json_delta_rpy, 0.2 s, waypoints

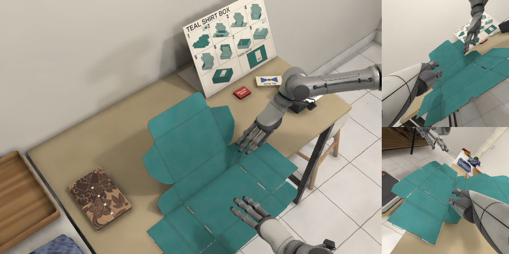R 623 -220 79, 0 -7 -100, 5 100 -7, 39, tips 30 105 101, 29 155 104, 5 166 110, -19 157 105. L 396 56 84, 42 0 -91, -91 0 -42, 39, tips 30 -104 101, 29 -155 104, 5 -166 110, -19 -153 110. Base. Camera 151 529 1148, 49 -41 -77, -64 -77 1

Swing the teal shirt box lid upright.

{"right": {"position": {"x": -4.5, "y": 56.2, "z": 0.7}, "rotation": {"roll": -0.3, "pitch": -0.3, "yaw": 1.0}, "thumb": {"thumb_x": -0.3, "thumb_y": 0.1, "thumb_z": 0.0}, "index": {"index_x": 0.1, "index_y": 0.0, "index_z": 0.0}, "middle": {"middle_x": 0.1, "middle_y": 0.9, "middle_z": -0.3}}, "left": {"position": {"x": 0.5, "y": 0.4, "z": -0.3}, "thumb": {"thumb_x": 0.0, "thumb_y": -0.2, "thumb_z": 0.1}, "index": {"index_x": 0.1, "index_y": 0.5, "index_z": 0.5}, "ring": {"ring_x": -0.4, "ring_y": -3.3, "ring_z": -4.3}}, "base": {"forward": 0.2, "left": -0.1, "turn_left": 0.0}}
